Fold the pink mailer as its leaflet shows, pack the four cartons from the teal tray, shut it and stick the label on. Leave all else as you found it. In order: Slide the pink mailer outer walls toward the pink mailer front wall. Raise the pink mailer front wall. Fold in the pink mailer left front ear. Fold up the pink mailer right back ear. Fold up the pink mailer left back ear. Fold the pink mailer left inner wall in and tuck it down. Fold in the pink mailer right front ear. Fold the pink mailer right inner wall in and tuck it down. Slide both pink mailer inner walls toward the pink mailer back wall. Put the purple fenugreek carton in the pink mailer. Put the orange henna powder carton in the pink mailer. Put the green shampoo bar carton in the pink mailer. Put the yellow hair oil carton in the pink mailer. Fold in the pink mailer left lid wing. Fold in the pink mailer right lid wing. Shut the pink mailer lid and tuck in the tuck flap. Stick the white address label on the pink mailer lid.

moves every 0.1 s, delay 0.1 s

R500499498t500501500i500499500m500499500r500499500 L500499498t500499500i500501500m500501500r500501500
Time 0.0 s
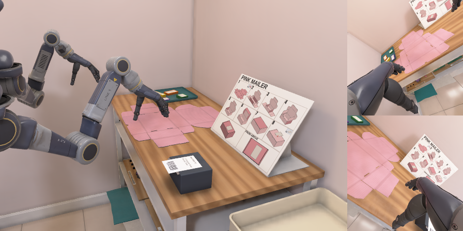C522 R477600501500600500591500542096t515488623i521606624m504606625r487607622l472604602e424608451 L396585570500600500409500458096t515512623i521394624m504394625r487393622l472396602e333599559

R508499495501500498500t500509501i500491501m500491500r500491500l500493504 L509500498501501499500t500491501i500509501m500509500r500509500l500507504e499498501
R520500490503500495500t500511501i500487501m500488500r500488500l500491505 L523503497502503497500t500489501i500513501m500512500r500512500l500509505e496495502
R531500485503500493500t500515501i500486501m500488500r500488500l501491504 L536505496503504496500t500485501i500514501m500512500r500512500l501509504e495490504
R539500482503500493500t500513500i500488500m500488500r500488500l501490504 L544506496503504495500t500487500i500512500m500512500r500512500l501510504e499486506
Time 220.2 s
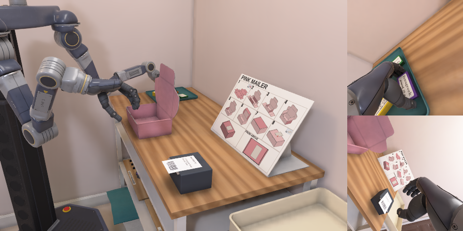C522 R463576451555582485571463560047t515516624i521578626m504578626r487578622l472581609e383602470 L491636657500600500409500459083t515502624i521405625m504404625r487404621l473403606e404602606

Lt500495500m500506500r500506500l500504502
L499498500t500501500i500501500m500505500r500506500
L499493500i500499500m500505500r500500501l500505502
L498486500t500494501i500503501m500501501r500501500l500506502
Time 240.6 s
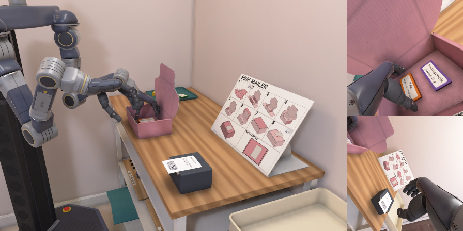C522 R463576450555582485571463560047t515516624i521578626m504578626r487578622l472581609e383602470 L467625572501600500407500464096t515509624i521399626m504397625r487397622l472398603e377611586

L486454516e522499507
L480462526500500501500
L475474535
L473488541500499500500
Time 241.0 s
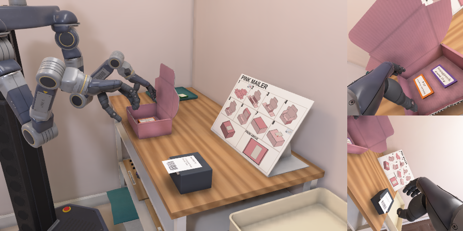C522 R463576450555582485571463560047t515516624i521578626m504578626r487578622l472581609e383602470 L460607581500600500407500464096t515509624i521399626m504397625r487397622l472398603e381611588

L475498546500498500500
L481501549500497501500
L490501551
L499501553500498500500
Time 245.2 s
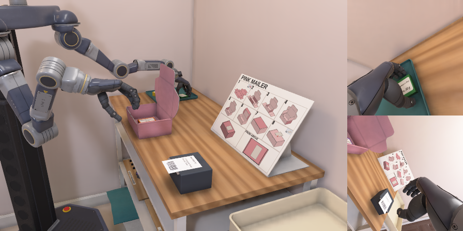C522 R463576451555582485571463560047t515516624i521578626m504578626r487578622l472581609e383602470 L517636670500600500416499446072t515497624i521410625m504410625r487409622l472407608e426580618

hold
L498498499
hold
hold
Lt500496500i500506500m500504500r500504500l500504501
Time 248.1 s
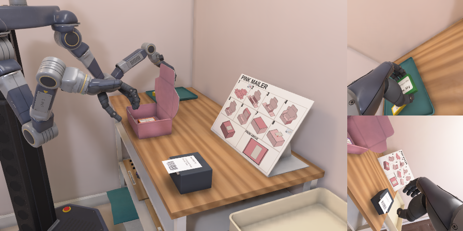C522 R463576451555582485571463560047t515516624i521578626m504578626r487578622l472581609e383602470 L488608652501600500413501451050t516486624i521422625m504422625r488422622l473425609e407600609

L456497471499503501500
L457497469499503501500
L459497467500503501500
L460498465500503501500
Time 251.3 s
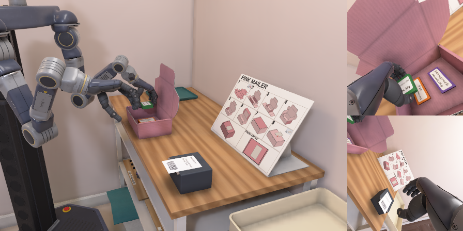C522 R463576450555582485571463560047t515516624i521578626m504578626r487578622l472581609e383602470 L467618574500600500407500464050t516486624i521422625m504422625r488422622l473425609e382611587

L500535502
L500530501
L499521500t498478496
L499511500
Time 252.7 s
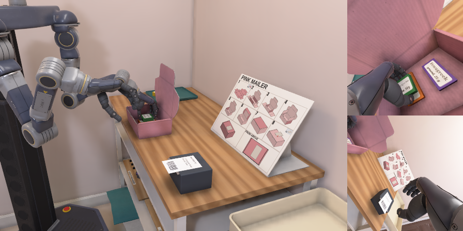C522 R463576450555582485571463560047t515516624i521578626m504578626r487578622l472581609e383602470 L468632574500600500406500465055t514490625i521420625m504420625r487420622l473423609e372611585

Lt500508500i500491500m500491500r500490500l500486499
Lt500506500
hold
Lt501500500
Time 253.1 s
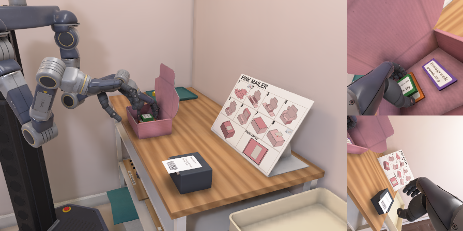C522 R463576450555582485571463560047t515516624i521578626m504578626r487578622l472581609e383602470 L468632574500600500406500465070t514496625i521411625m504411625r487410622l473409608e373611585

L499499500
L499494500
L499487500
L498475501
L496464503
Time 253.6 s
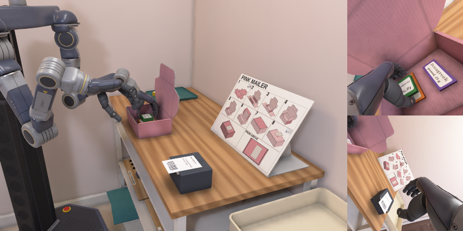C522 R463576450555582485571463560047t515516624i521578626m504578626r487578622l472581609e383602470 L467628574500600500406500465070t515496625i521411625m504411625r487410622l473409608e375611586

L491457508
L486455515
L479464525500498501500
L473476534500496501500
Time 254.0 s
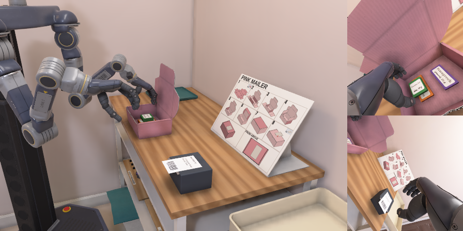C522 R463576450555582485571463560047t515516624i521578626m504578626r487578622l472581609e383602470 L463610579501600500406501465070t515496625i521411625m504411625r487410622l473409608e382611587

L472489540500495500500
L474498545500494500500
L482501549500493500500
L491502551500493500500
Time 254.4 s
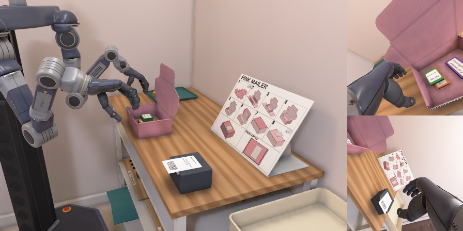C522 R463576450556582485571463560047t515516624i521578626m504578626r487578622l472581609e383602470 L453606595500600500409500458070t515496625i521411625m504411625r487410622l473409608e376611585

L502502551500493501500
L510500551500493500500
L514499551501493500500e524497520
L517499550501493500500
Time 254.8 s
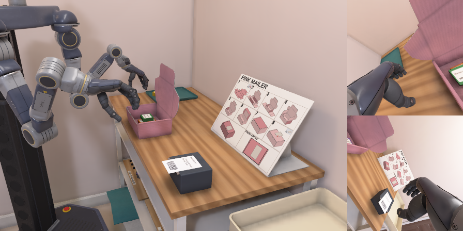C522 R463576450555582485571463560047t515516624i521578626m504578626r487578622l472581609e383602470 L454606620500600499415500448070t515496625i521411625m504411625r487410622l473409608e383610589

L518499549501493500500
L519498547500493499500
L520498547500492499500
L521498547501493500500
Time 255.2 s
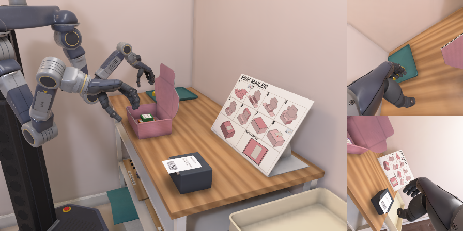C522 R463576451556582485571463560047t515516624i521578626m504578626r487578622l472581609e383602470 L463606642500600499421499439070t515496625i521411625m504411625r487410622l473409608e395607600

L521498547501493500500
L522500547501493499500
L522504546501493499500
L520510542501494499500
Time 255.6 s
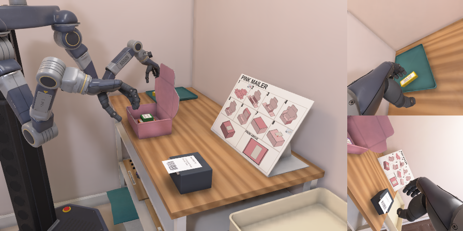C522 R463576451555582485571463560047t515516624i521578626m504578626r487578622l472581609e383602470 L473606663499600499428499431070t515496625i521411625m504411625r487410622l473409608e405600610

L514516530e506492512
L508520517e499498505
L504516507e498501500
L502508502
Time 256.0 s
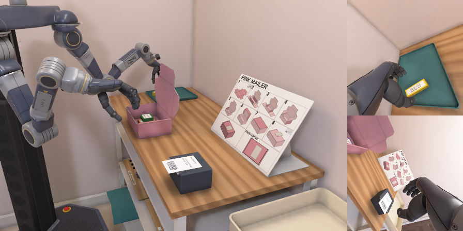C522 R463576451555582485571463560047t515516624i521578626m504578626r487578622l472581609e383602470 L478613676500600499430499428070t515496625i521411625m504411625r487410622l473409608e407598614

hold
L499500499
hold
hold
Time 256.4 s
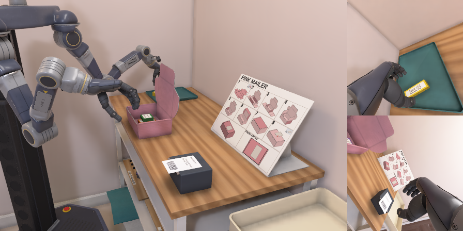C522 R463576451555582485571463560047t515516624i521578626m504578626r487578622l472581609e383602470 L479615676500600500430500428070t515496625i521411625m504411625r487410622l473409608e406598613

hold
hold
L499499498
L499498498
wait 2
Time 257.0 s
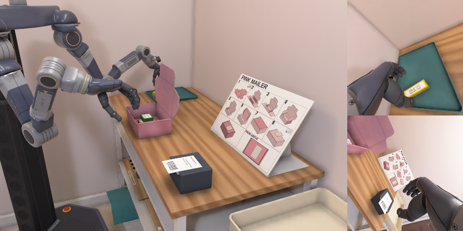C522 R463576451555582485571463560047t515516624i521578626m504578626r487578622l472581609e383602470 L479615676500600500430500428070t515496625i521411625m504411625r487410622l473409608e406598613

L499499499
hold
L499506500t500492500i500508500m500508500r500507500l500511501
L499517501500501500500t500489500i500512500m500512500r500511500l500513501
L499526501t500489500i500512500m500512500r500511500
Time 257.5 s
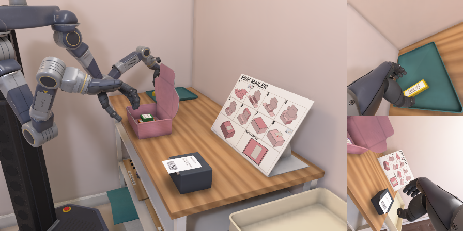C522 R463576451555582485571463560047t515516624i521578626m504578626r487578622l472581609e383602470 L479618676500600500430500429057t515490625i521418626m504417626r487416622l473418609e406599613

L499529500500501500500t500497500i500502500m500501500r500507500l499502500
L499527499t501483498i500508499m500504499r500505500l499501500
L499521500t500497500i500502500m500502500
L499515499m500502500
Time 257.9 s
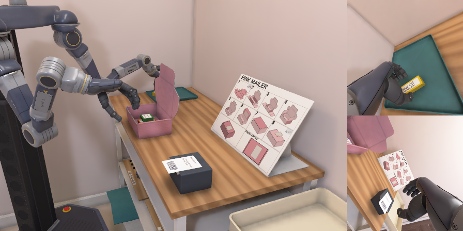C522 R463576451555582485571463560047t515516624i521578626m504578626r487578622l472581609e383602470 L479630676500600500429499429037t516477624i521426625m504423625r487424622l472422609e403601610

L499510499m500501500
L499505499
L499501500
hold
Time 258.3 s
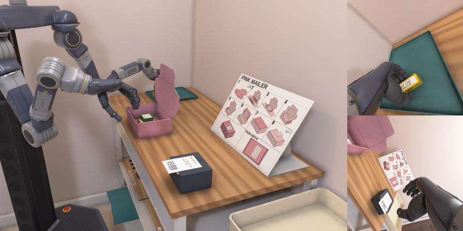C522 R463576451555582485571463560047t515516624i521578626m504578626r487578622l472581609e383602470 L479633676500600500429500429042t515482625i521425625m504424625r488424622l472422609e403601609

hold
Lt500495500i500505500m500504500r500505500l500504500
Lt500494500m500505500r500506500
Li500505500r500506499l500505500
Lt500495500i500506500m500505500r500506500l500505500
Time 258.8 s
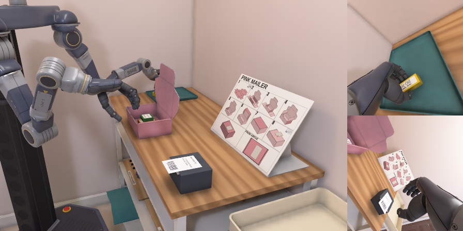C522 R463576451555582485571463560047t515516624i521578626m504578626r487578622l472581609e383602470 L479633676500600500429500429034t515478625i521429626m504428625r488429622l472425609e403601610

Lt500495500i500505500m500505500r500506500l500505500
Lt500495500i500506500r500505500l500505500
Lt500499500i500503500m500505500r500506500l500505500
Li500501499m500505500r500501500l500505500
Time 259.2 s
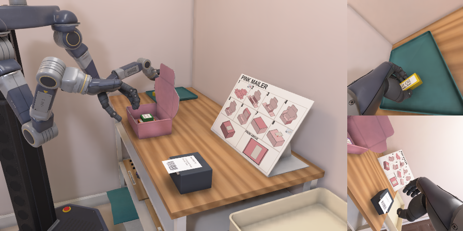C522 R463576451555582485571463560047t515516624i521578626m504578626r487578622l472581609e383602470 L479633676500600500429500429026t515475625i521434626m504434625r487435622l472432609e403601610

Lm500505500l500506500
Lt500496499i500502500m500499500r500502499l500505500
Lt500487497i500507499m500501499
Lt501479494i500511498m500503498r500503499
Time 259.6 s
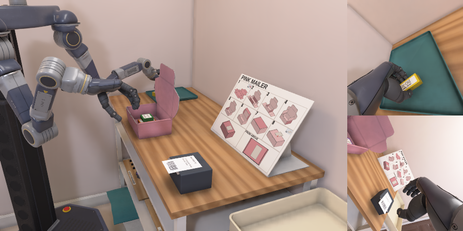C522 R463576451555582485571463560047t515516624i521578626m504578626r487578622l472581609e383602470 L479633676500600500429500429025t516475625i521435626m504435625r487436622l472438609e403601610

Lt501475492i499513496m500506497r500503499
L498494499t501477493
L498486499r501504499
L498474498m501506498
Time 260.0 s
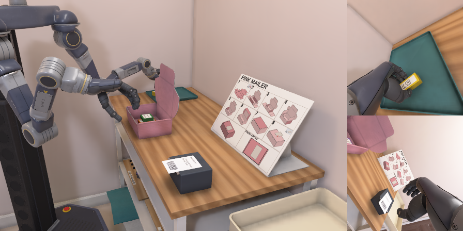C522 R463576451555582485571463560047t515516624i521578626m504578626r487578622l472581609e383602470 L479631676500600500429500429023t516473624i521435626m503436625r487437622l472439609e403601610

L497464495500501500500
L493458487500502500500
L489458477500503500500
L484466467500504500500
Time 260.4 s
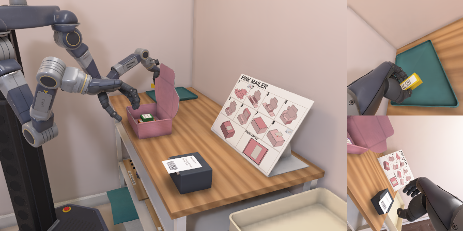C522 R463576451555582485571463560047t515516624i521578626m504578626r487578622l472581609e383602470 L477614671500600500428500431023t516473624i520435626m504436625r488437622l472439609e404600610

L480476459500505500500
L478486454499505500500
L477493453499505501500
L477496452499506501500
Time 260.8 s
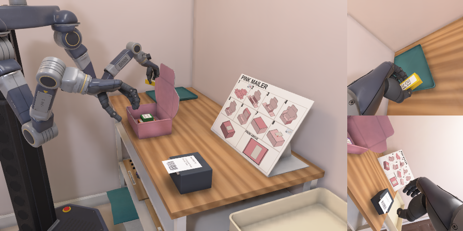C522 R463576451555582485571463560047t515516624i521578626m504578626r487578622l472581609e383602470 L467607652500600501423501437023t516473624i520435626m504436625r488437622l472439609e398605602

L478497452499506500500
L478498451499505500500
L478499451499505501500
L479500451500506501500
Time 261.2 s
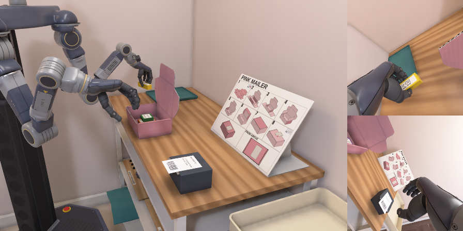C522 R463576451555582485571463560047t515516624i521578626m504578626r487578622l472581609e383602470 L458606631500600500418500443023t516473624i520435626m504436625r488437622l472439609e387609592

L481500451500506500500
L484499450499506500500
L489499449499505501500
L496499449499505501500
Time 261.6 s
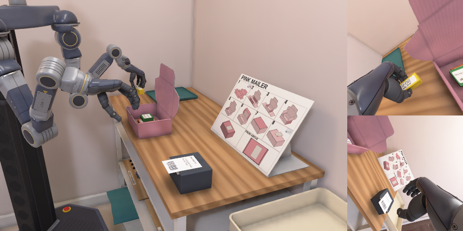C522 R463576450555582485571463560047t515516624i521578626m504578626r487578622l472581609e383602470 L451606609500600500413500450023t516473624i520435626m504436625r488437622l472439609e377611585

L504499450499506500500
L511498451500506500500
L515498451500505500500i500514495m500505498r500503499
L519498453499505500500e531498511
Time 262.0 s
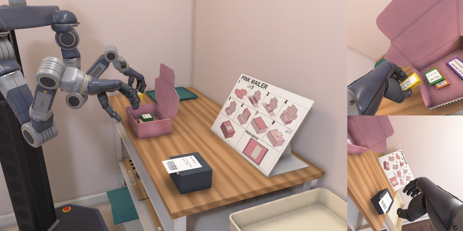C522 R463576450555582485571463560047t515516624i521578626m504578626r487578622l472581609e383602470 L456605586500600501409500457023t516473624i521435626m504436625r488437622l472439609e380611586

L522498455499505500500
L524499456500505500500
L524501456500505500500
L524507459499503500500
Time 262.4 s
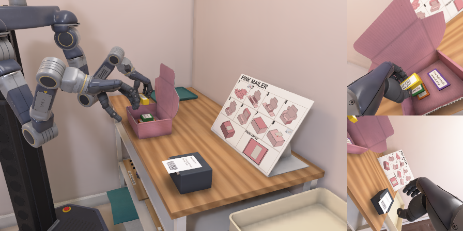C522 R463576450555582485571463560047t515516624i521578626m504578626r487578622l472581609e383602470 L465605569500600501407500464023t516473624i521436625m504436625r488437622l472439609e392609589

L522514463
L516518474
L509519487
L504514496
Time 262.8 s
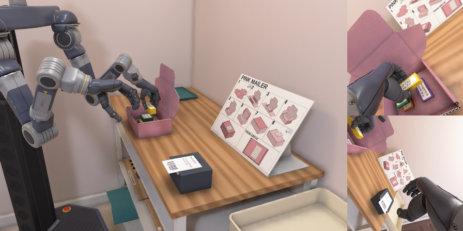C522 R463576450555582485571463560047t515516624i521578626m504578626r487578622l472581609e383602470 L474613554500600500406500465023t516473625i521436625m504436625r488437622l472439609e401607587

L501507499
hold
hold
hold
hold
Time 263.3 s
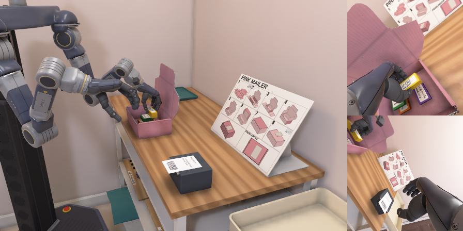C522 R463576450555582485571463560047t515516624i521578626m504578626r487578622l472581609e383602470 L475615554500600500406500465023t516473625i521436625m504436625r488437622l472439609e400607587

L499500501
L499500502
hold
hold
hold
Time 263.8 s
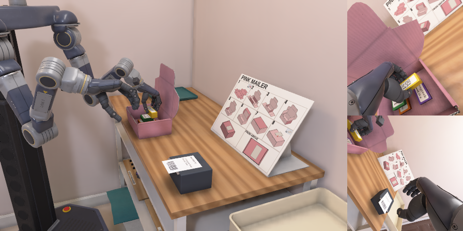C522 R463576450555582485571463560047t515516624i521578626m504578626r487578622l472581609e383602470 L475615554500600500406500465023t516473625i521436625m504436625r488437622l472439609e399607587

L501513501
L502526501
L500530501
L500527500
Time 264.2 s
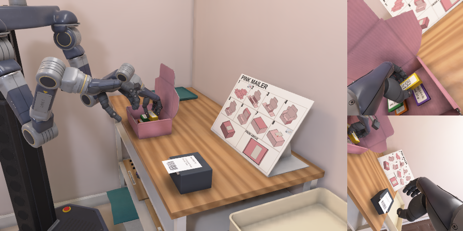C522 R463576450555582485571463560047t515516624i521578626m504578626r487578622l472581609e383602470 L475624554500600500406500465023t516473625i521436625m504436625r488437622l472439609e394609587

L499519500
L499510500
L499504500
Lt500478493m500504499
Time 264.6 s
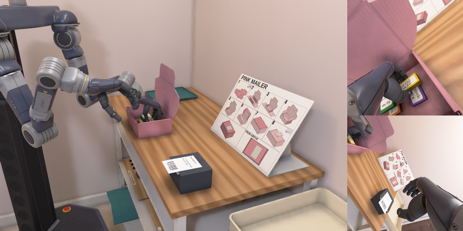C522 R463576450555582485571463560047t515516624i521578626m504578626r487578622l472581609e383602470 L476630554500600500406500465023t516473625i521436625m504436625r488437622l472439609e391609587

hold
L499499501
Lt500483496i500511497m500503499r500502499
Lt500494499i500504499m500501500r500501500
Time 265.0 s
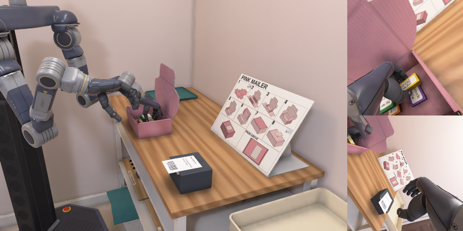C522 R463576450555582485571463560047t515516624i521578626m504578626r487578622l472581609e383602470 L476630554500600500406500465023t516473625i521436625m504436625r488437622l472439609e391609587

Lt500501500i500499500m500499500r500499500l500499500
Lt500502500i500498500m500498500r500498500l500497500
Lt500503500i500497500m500496500r500496500l500496500
Lt500504500i500496500m500495500r500496500l500495500
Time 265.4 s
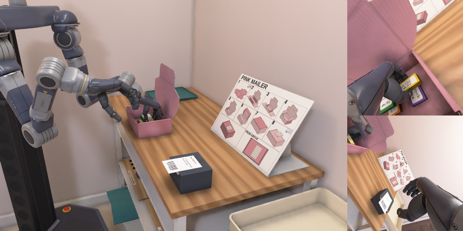C522 R463576450555582485571463560047t515516624i521578626m504578626r487578622l472581609e383602470 L476630554500600500406500465028t516476625i521433625m504434625r487435622l472436609e391609587

Lt500506500i500492500m500493500r500490500l500487500
Lt500504500m500494500l500489500
Li500496500
Ll500497500
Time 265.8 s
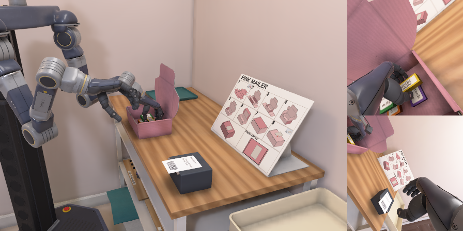C522 R463576450555582485571463560047t515516624i521578626m504578626r487578622l472581609e383602470 L476630554500600500406500465040t515481625i521426625m504426625r487425622l473424609e391609587

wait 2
L499499500
L499494500
L499488500
L499486500
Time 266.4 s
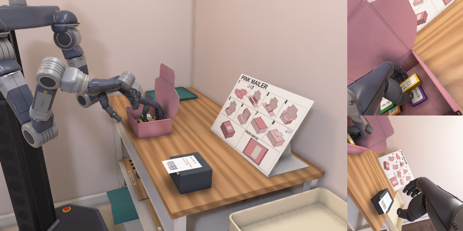C522 R463576450555582485571463560047t515516624i521578626m504578626r487578622l472581609e383602470 L476628554500600500406500465041t515481625i521426626m504426625r487425622l472423610e392609587

L498487501
L498485501
L498483502
L497481503500505498500
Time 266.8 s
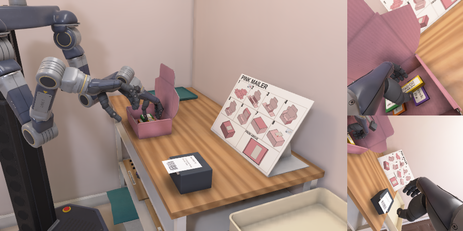C522 R463576450555582485571463560047t515516624i521578626m504578626r487578622l472581609e383602470 L475622554500600500406500465041t515481625i521426626m504426625r487425622l472423610e395608587

L496479504500510495500
L494479505500513494500
L493479505499515494500
L493480506499516494500
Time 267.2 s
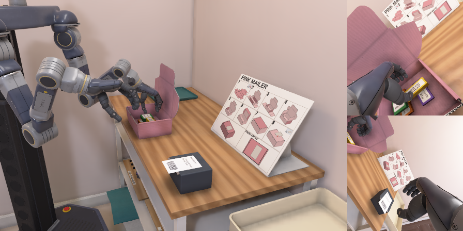C522 R463576450555582485571463560047t515516624i521578626m504578626r487578622l472581609e383602470 L474613556507600499402507481041t515481625i521426626m504426625r487425622l472423610e391609588

L493481508499516493500
L492481509499515493500
L491481510499515494500
L491481511499516494500
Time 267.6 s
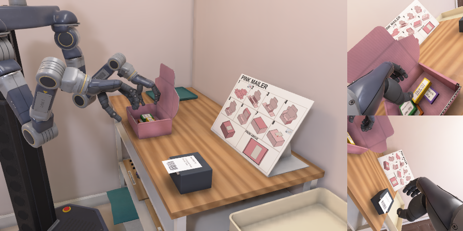C522 R463576450555582485571463560047t515516624i521578626m504578626r487578622l472581609e383602470 L471604559516599495401516504041t515481625i521426626m504426625r487425622l472423610e384610588

L491482512499515493500
L491483512499515493500
L490484512499516493500
L490485513499516494500
